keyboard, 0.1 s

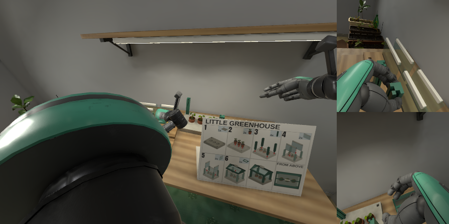R 376 218 395, -47 67 57, 77 1 63, 35, tips 15 22 124, 24 72 125, 6 72 125, -10 40 66, -21 39 59. L -25 403 524, 23 63 74, 96 -1 -28, 19, tips 15 -29 124, 24 -63 125, 6 -64 125, -10 -40 61, -21 -40 55. Base. Head 60 35. Camera 586, -2 60 80, 100 4 0

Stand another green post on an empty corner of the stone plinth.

L> d20 r10 w3 e4 x15 ring 0 0 -1 little 0 -1 -1
